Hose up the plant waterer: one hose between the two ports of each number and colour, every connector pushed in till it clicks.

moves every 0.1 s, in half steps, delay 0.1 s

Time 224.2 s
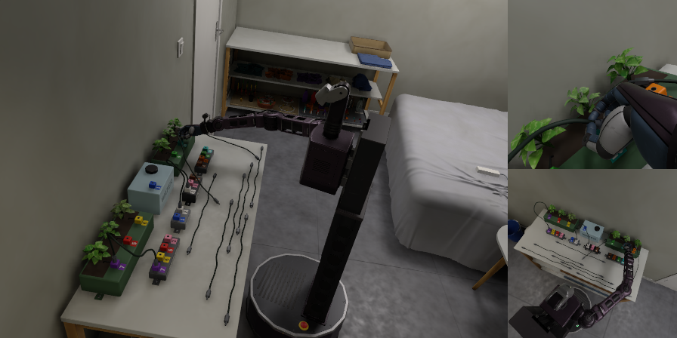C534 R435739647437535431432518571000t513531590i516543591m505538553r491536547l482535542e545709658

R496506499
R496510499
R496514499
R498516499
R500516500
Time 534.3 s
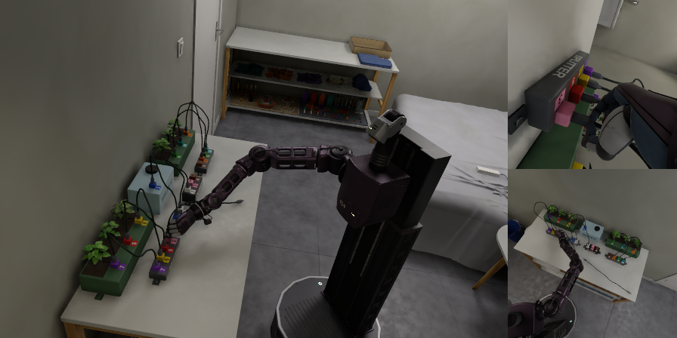C534 R449750499409540495500489401000t513529590i516544591m505537553r491536547l482535543e530707568

R503494499
R503492499
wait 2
Ri504484488
Rt502511494i502490493m500500502r500500501l500500501
Rt501500500i500504498m500498504r500499503l501499503
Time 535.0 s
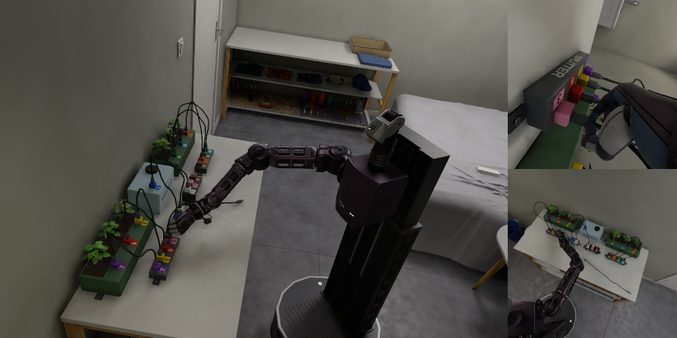C534 R449750499409541495500489401000t514529590i516543591m505537553r491536547l482535543e529705569

Rt500493501i498514500m500499508r501497506l501498506
Rt500491502i498515500r501498507l500499504
Rt499491501i498513501r500499505
Rt500496499i499505500m500500502l500500501
Rt500500499i500501500m500500501r500500501l501499503
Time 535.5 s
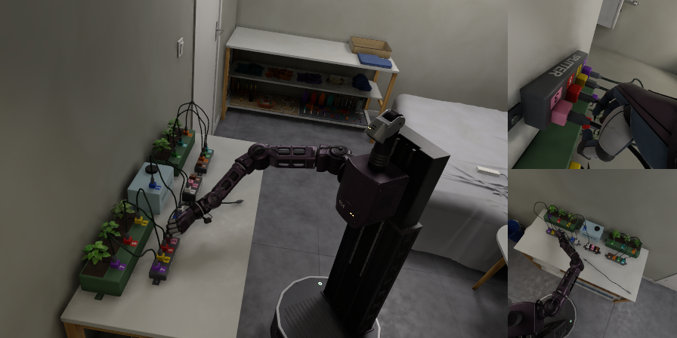C534 R449749498409541495500489401014t514520591i514559591m505536561r492533554l482534547e529704568

R504500500i500499500r500500501l501499502
R515494499
R530488501
R544474502501496498500
R558462501501490492500
R574448503503484482500
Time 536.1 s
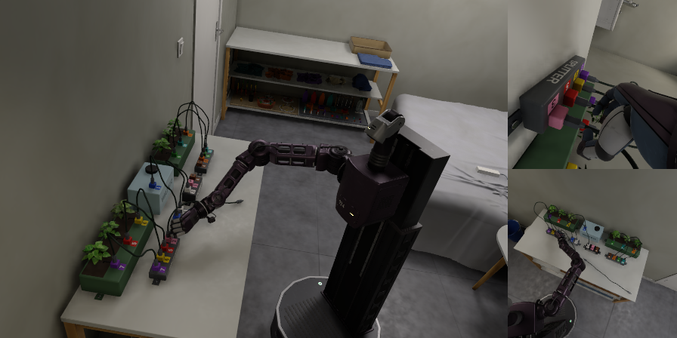C534 R454747499409541494501490401013t514521591i514558591m505536562r492533555l482533550e529700572

R591446503504478474500
R606458504505476470500
R613478503508474469500
R615490502510474469500
R618496501510474469500
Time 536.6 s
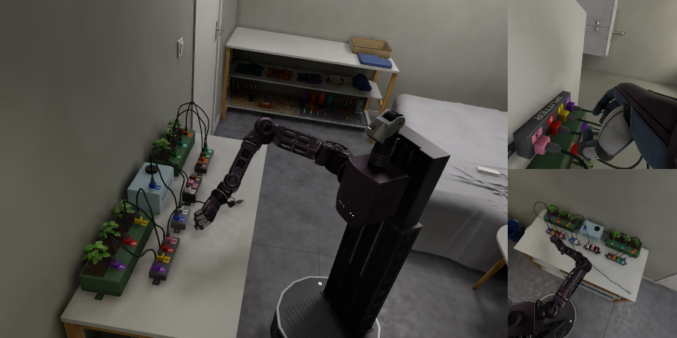C534 R477738499422559481517491402013t514521591i514558591m505536562r492533555l482533550e532680582

R618498501512476470500
R613500501511476472500
R592500501511480476500e514464503
R568500501509486482500e509482504
R556498498506488485500e507488503
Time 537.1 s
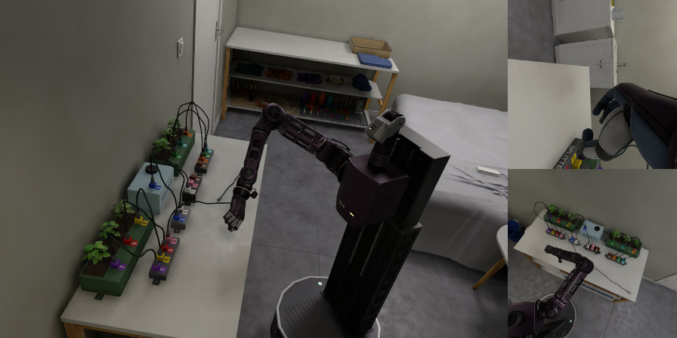C534 R505738500442577474534494406013t514521591i514558591m505536562r492533555l482533550e537667585

R556500498505488487500e506488502
R561500498507488488500e504488500
R571500500510486485500e504490500
R577500500511484483500e502506511
R577500500511482483500e498520516
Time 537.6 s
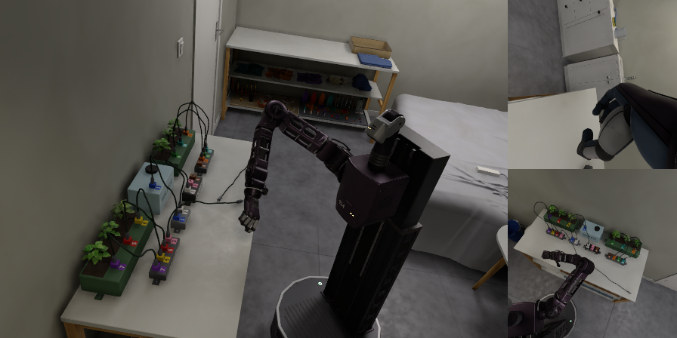C534 R520738500455585473543495410013t514521591i514558591m505536562r492533555l482533550e538664586

R569500499510484485500e496528516
R546500498506490490500e496522509
R522500498e498512506
hold
hold
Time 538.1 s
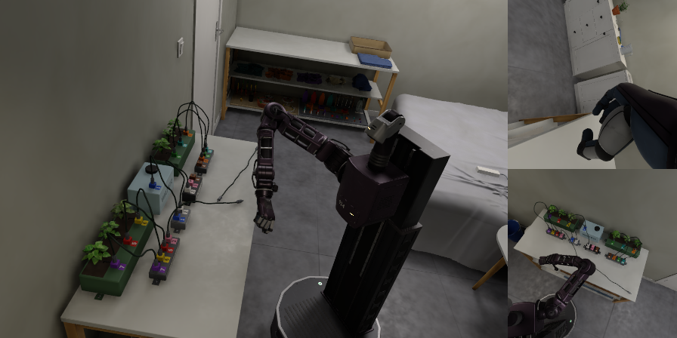C534 R534738500467591475552495415013t514521591i514558591m505536562r492533555l482533550e538668588

hold
hold
hold
R501500498
R501502498
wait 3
B501498498
